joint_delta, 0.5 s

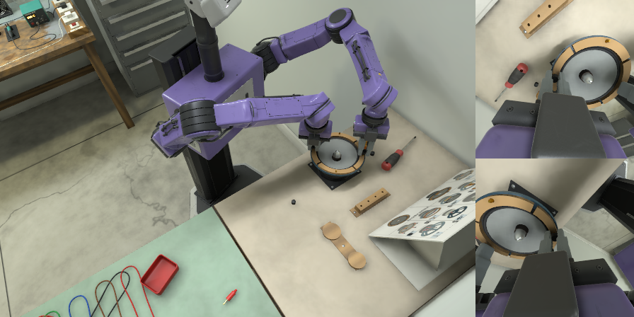R joints 141 5 56 95 -8 -75 144, 414 61 116, -6 14 -99, -89 -46 -1, 13. L joints 123 35 64 88 -33 -92 11, 554 137 117, 7 -14 -99, -89 -46 0, 13. Torso joints 609. Base. Camera 743 -567 1000, -45 39 -80, 75 65 -10

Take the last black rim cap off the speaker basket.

R542574500613455490442487 L566635484638514407505487 B500500500
